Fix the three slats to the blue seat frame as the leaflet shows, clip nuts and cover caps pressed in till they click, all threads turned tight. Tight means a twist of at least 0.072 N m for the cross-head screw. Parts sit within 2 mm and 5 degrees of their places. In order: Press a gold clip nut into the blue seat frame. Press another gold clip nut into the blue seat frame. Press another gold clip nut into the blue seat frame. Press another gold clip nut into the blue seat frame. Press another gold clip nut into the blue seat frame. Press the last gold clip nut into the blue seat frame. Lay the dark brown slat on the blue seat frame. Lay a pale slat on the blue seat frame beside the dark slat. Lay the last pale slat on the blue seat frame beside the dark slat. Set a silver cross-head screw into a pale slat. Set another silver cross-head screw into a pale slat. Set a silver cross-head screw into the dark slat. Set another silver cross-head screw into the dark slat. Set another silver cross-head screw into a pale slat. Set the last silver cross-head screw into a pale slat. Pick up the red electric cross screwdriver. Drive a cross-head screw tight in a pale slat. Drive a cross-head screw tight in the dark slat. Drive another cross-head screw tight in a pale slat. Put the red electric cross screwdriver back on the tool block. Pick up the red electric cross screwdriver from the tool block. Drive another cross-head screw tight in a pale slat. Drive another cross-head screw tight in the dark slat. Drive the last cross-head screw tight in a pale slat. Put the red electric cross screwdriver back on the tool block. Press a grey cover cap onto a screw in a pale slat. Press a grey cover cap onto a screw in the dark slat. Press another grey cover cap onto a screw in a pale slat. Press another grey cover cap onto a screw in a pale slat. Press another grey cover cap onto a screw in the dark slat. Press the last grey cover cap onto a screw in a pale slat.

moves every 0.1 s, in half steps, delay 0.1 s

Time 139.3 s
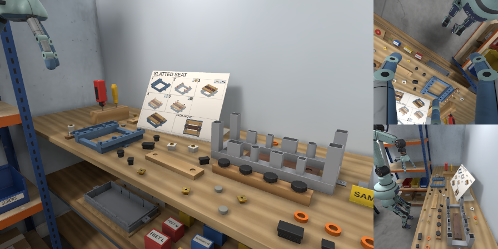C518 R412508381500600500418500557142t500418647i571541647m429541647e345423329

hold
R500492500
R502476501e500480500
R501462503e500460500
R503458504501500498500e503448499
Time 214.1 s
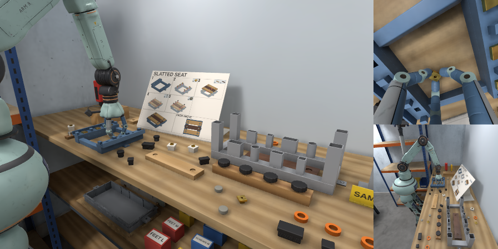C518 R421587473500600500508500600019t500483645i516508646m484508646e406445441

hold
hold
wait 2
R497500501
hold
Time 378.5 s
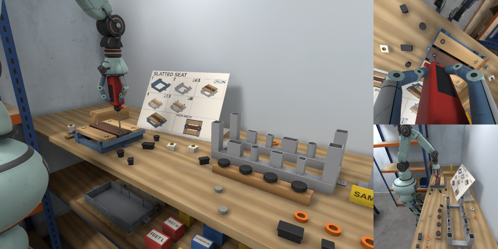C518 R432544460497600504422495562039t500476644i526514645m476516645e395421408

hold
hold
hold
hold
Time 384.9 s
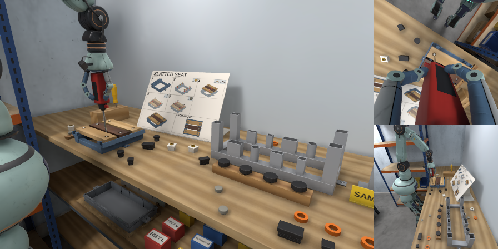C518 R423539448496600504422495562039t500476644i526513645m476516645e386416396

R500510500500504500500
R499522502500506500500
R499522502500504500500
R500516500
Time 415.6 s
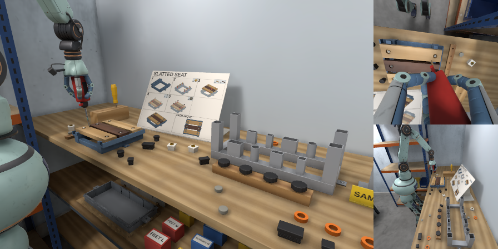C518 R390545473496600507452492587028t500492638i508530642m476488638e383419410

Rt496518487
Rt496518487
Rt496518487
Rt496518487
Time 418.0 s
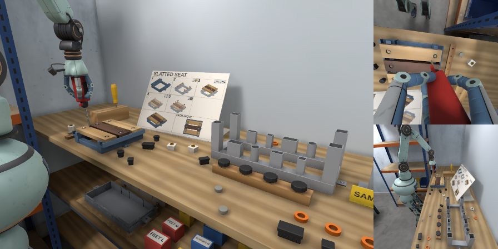C518 R390545473496600507452492587028t500492638i508530642m476488638e383419410

Rt496518487
Rt496518487
Rt496518487
Rt496518487
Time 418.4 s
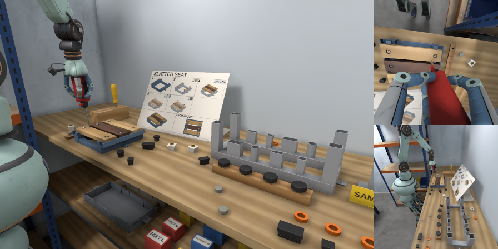C518 R390545473496600507452492587028t500492638i508530642m476489638e383419410

Rt496518487
Rt496518487
Rt496518487
Rt496518487
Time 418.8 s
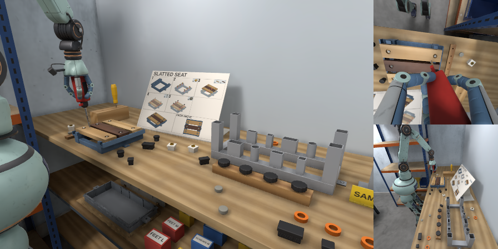C518 R390545473496600507452492587028t500492638i508530642m476489638e383419410

Rt496518487
Rt496518487
Rt496518487
Rt496518487
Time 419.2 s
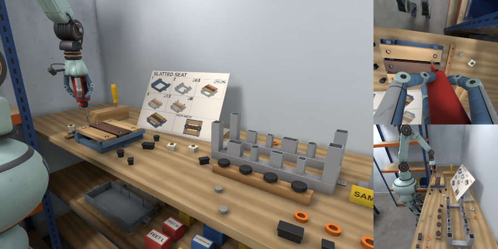C518 R390545473496600507452492587028t500492638i508530642m476488638e383419410

Rt496518487
Rt496518487
Rt496518487
Rt496518487
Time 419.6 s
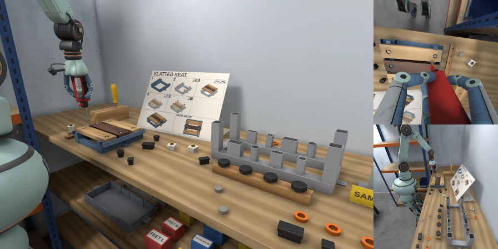C518 R390545473496600507452492587028t500492638i508530642m476489638e383419410

Rt496518487
Rt496518487
Rt496518487
Rt496518487
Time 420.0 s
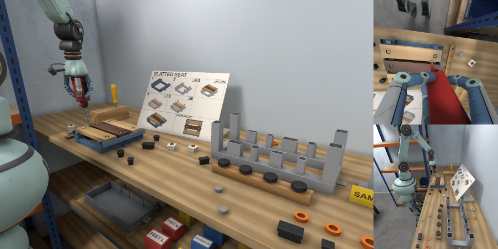C518 R390545473496600507452492587028t500492638i508530642m476489638e383419410

R501502503t496518487
R501500503t496518487
R499496502t496518486
R500490500t496518486
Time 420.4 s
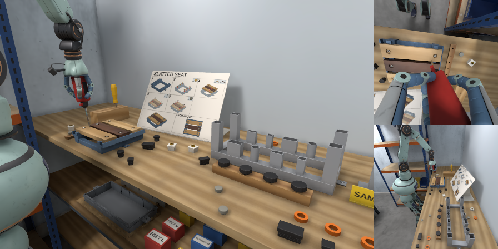C518 R391545473496600508452492587028t500492638i508529642m476488639e383419410

R500484500t496518486
R499478502t496518486
R500470504500496500500t496518486
R502466514500490500500t496518486
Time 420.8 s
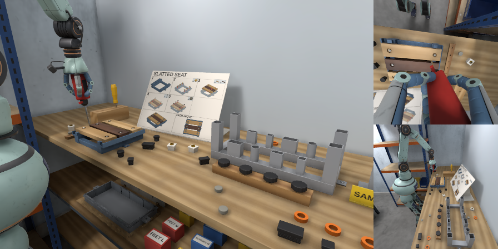C518 R390542474496600508452491587028t500492638i508529642m476488639e383418408

R501472538497480501500t496518486
R501480561497468501500t496518486
R501490572497464501500t496518486
R501496572498464504500t496518486
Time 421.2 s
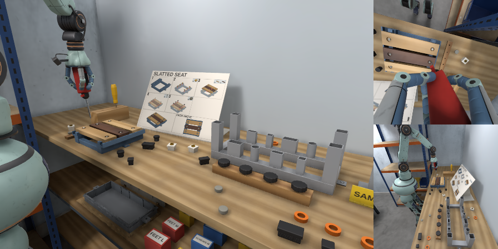C518 R391536483495600505437493577028t500492638i508529642m476488639e383420414

R500498572498462504500t496518486
R500500572498462504500t496518486
R501500574498462504500t496518486
R501500574500462504500t496518486
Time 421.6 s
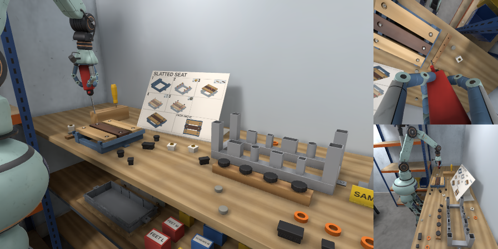C518 R391536497492600501420493560028t500492638i508529642m476488639e385426424

R500500572500462504500t496518486
R500500572500462504500t496518486
R501500574502464505500t496518486
R501500574501464507500t496518486
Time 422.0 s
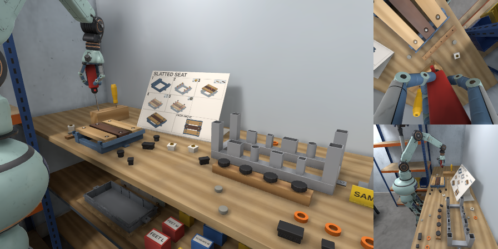C518 R391537515488599496406490531028t500492638i508529642m476488639e387438441

R501500574501462507500t496518486
R499502569502464505500t496518486
R498504553502472505500t496518486
R498506535503482504500t496518486
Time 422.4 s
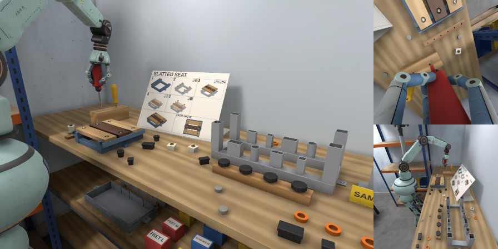C518 R391537528486599493401486508028t500492638i508529642m476488639e387448451

R501502516t496518486
R500498504502498501500t496518486
Rt496518486
Rt496518486
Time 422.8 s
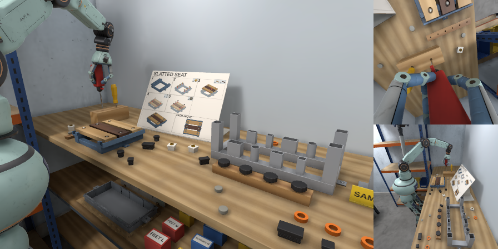C518 R391538533485599492401484499028t500492638i508529642m476488639e388453455

R500500500t496518486
R500506500t496518486
R500512500t496518486
R500514500t496518486
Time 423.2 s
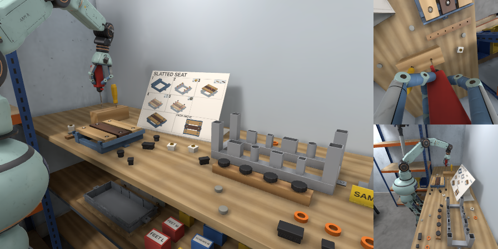C518 R391539533485599492401484499028t500492638i508529642m476488639e388453455

R500514500t496518486
R500512500t496518486
R500514500t496518486
R500522500t496518486
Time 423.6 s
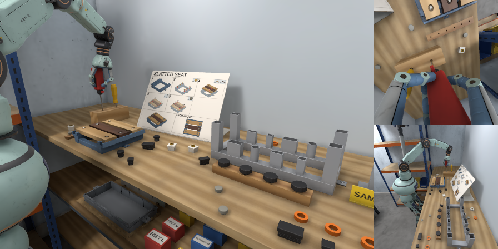C518 R391542533485599492401484499028t500492638i508529642m476488639e388454456

R500532500t496518486
R500536500t496518486
R500536500t496518486
R500534500t496518486
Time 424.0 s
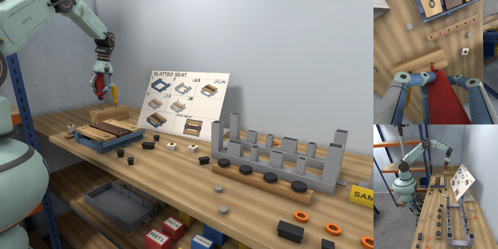C518 R391551533484598492401484499028t500492638i508529642m476488639e388458458

R500532500t496518486
R500524500t496518486
R500512500t496518486
R500504500t496518486
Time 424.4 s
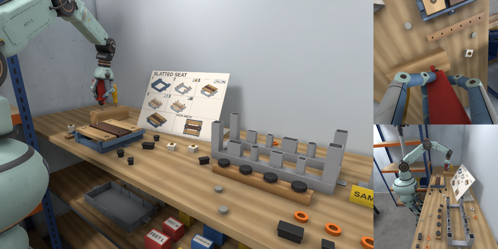C518 R391556533485598492401484499028t500492638i508529642m476488639e388460459

R500500500t496518486
Rt496518486
Rt496518486
R500498500t496518486
R500500500t496518486
R500502500t498512492i471455458m546503469
Rt499503498i485482490m516498493
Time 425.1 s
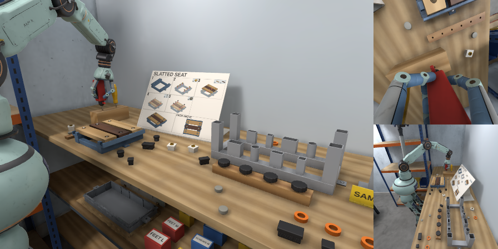C518 R391557533484598492401484499028t500492638i508529642m476488639e388460459

Rt500499500i501501500m499501500
Rt500497500i502502500m497502500
Rt500492501i506501500m495505501
Rt500473506i519503501m487521505
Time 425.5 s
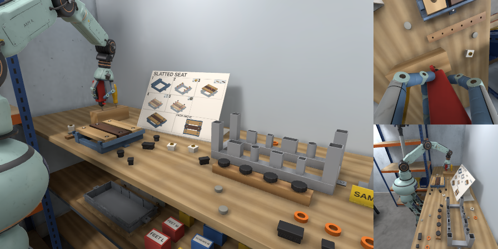C518 R391557533484599493401484499032t500489639i511531644m473490639e388460459

Rt500471507i525498502m485530507
Rt500479505i519494502m487526505
Rt500491502i508493501m491519502
Rt500497501i503493501m501510501
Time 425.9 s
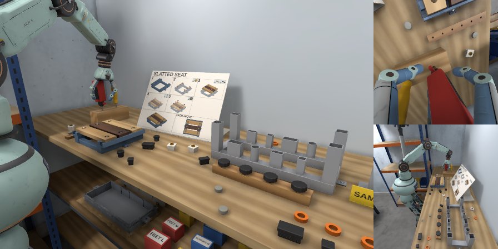C518 R391557533484598493401484499070t500460646i534528646m459518646e388460459

R500500500498502499500i501495501m505502501
R499498502499508497500m506498501
R496498503500514496500m504497500
R495498502498518495500
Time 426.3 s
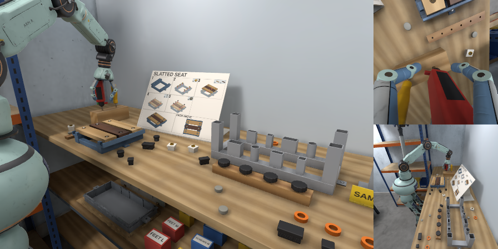C518 R391557533485599493401485502070t500459646i536522647m461523647e388460459

R494498504498520495500
R496498504501518494500
R496498503501518494500
R496500503500518496500
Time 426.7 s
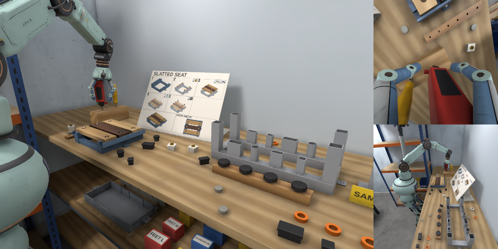C518 R390556534488599494402489515068t500459646i536522647m463521647e387459459

R496500503500518496500
R495500502500518496500
R494500504501518494500i501499500
R496500504501518494500
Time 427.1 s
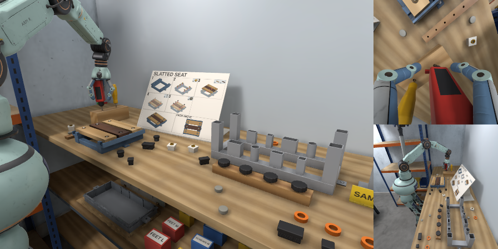C518 R389556535491600496405493530068t500459646i536522647m463521647e385458458

R496500504500520496500
R496500503500520496500
R496500503501518494500
R494498504501518494500
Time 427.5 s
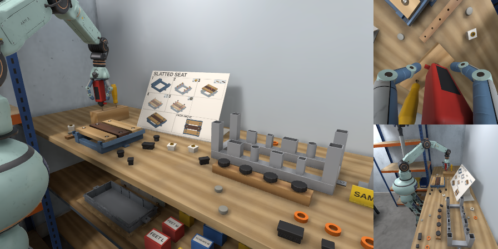C518 R388556535494600497409496542068t500458646i537520647m463521647e384457458

R494498504500518496500
R496500503500518496500
R496500503503518495500
R496500503503518495500
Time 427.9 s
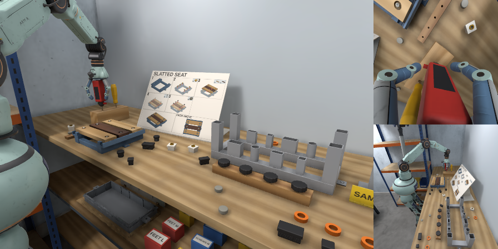C518 R387556536498600498417499555068t500458646i537520647m463521647e382457458

R496498503502514496500
R497500501501508498500
hold
R500500500
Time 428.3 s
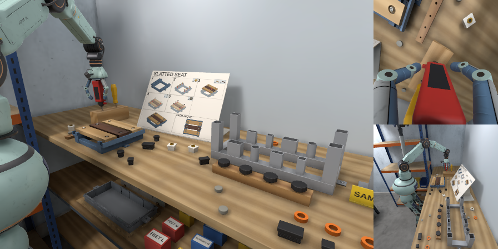C518 R386556536500600500422500562068t500458646i537520647m463521647e382456458

hold
R500500500500498500500
R498498499500490500500
R498498499500482500500
R498498499499478502500
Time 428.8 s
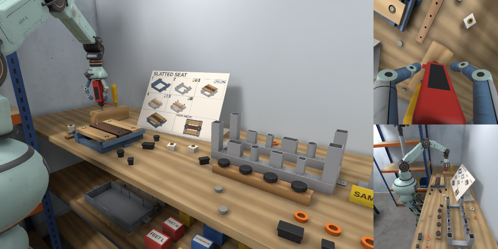C518 R386556536500600500420500560068t500458646i537520647m463521647e382456458

R498498499499478502500
R498498499500476500500
R498498499500476500500
R498498499500480500500
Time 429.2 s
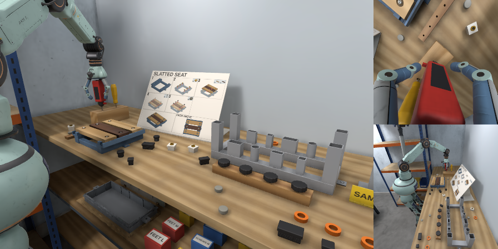C518 R386555536500600499411500545068t500458646i537520647m463521647e381456458

R498498499500484500500
R498498499500490500500
R500500500
hold
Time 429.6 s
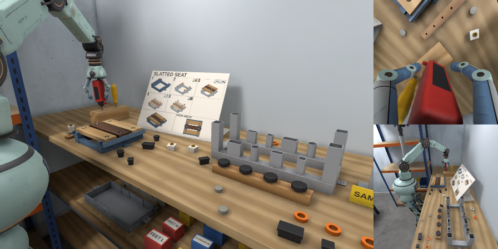C518 R386555536500600499406500534068t500458646i537520647m463521647e381455457

Rt500505500i495498500m504497500
hold
Rm504497500
Rt500504500i495498500m504498500
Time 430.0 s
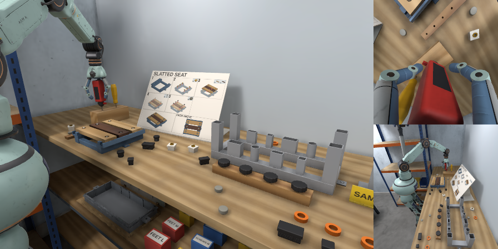C518 R386555536500600499406500534060t500463646i533519647m466519647e381456457

Rt500504500i496497500m505498500
Rt500504500i496497500m505498500
Rt500504500i496497500m504498500
Rt500504500i495498500m504497500
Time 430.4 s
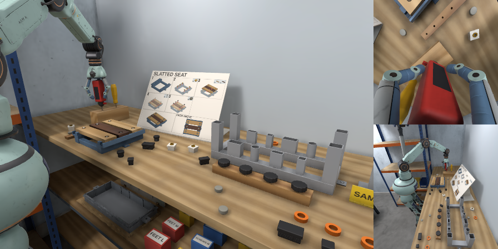C518 R386555536500600499406500534051t500467646i529516647m471517647e381456457

Rt500499500i495498500m504497500
Rt500501499i498499499m502499499
Rt500513496i484491493m515491494
Rt500524491i473484485m527485486
Rt500529487i466481479m534481479
Rm533482480
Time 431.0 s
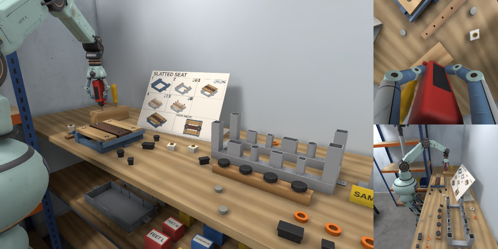C518 R386555536500600499406500534044t500470646i526514646m474515646e381456457

Rt500526488
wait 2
R498492499
R498486499
R500474500
R500464500
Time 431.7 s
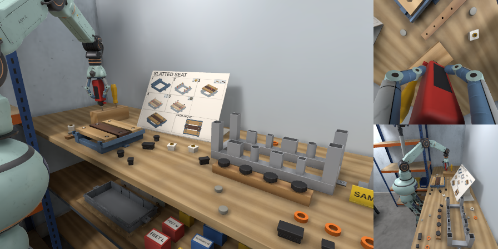C518 R386554536500600499406500534043t500471646i526514646m474514646e381455457

R500450500
R500442500
R498436499
R500436496
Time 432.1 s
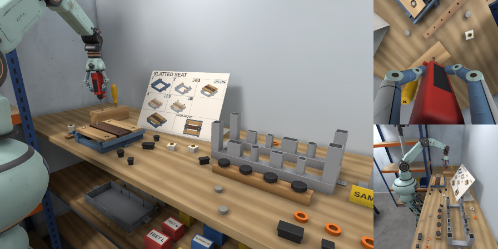C518 R386543536500600499406500534043t500471645i525514646m474514646e381451454

R501452485500502500500
R503474468500504500500
R504488439500506500500m534483480
R506492413499510502500
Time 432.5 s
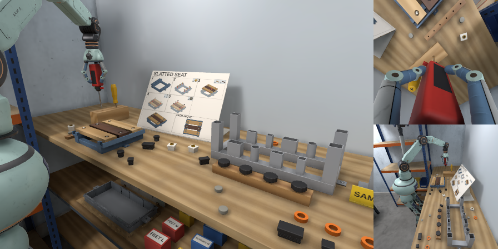C518 R386535533500600500407500536043t500471645i525514646m474514646e381446450

R505496397499512502500
R506498395499514502500
R506498395499514502500
R507498394499512502500
